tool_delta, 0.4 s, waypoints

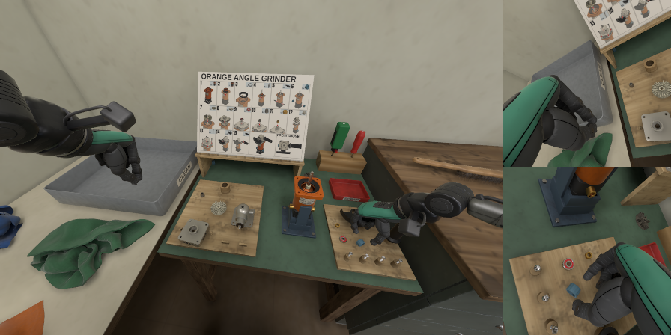R 331 470 253, 9 98 -19, -54 21 82, 19, tips 15 23 124, 15 71 126, 6 43 74, -10 40 66, -21 39 60. L -254 253 272, 0 100 1, 12 1 -99, 0, tips 14 -38 123, 19 -49 125, 7 -44 68, -10 -41 61, -22 -40 55. Base. Head 0 31. Camera 516, 0 64 77, 100 0 0

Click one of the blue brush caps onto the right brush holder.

R500500500501501466501t500500500i500500500m500499499r500500500l500500499 L500500500t500497499i500498500m500500500r500500500l500500500 B500500500
